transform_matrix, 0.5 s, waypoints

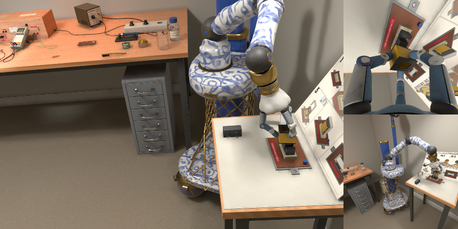R 501 392 102, -2 37 -93, -30 89 36, 43, tips 0 -27 145, 27 14 146, -27 14 146. Base. Camera 1342 491 740, -71 -42 -56, -45 89 -10
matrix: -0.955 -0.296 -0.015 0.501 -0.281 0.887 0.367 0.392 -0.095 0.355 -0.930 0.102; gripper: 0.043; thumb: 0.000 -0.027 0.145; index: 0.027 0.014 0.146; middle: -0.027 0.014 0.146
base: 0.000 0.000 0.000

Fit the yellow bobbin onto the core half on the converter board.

matrix: -0.907 -0.416 -0.067 0.486 -0.410 0.837 0.362 0.400 -0.095 0.356 -0.930 0.092; gripper: 0.028; thumb: 0.000 -0.017 0.141; index: 0.010 0.008 0.140; middle: -0.011 0.008 0.140
base: 0.001 0.000 0.000
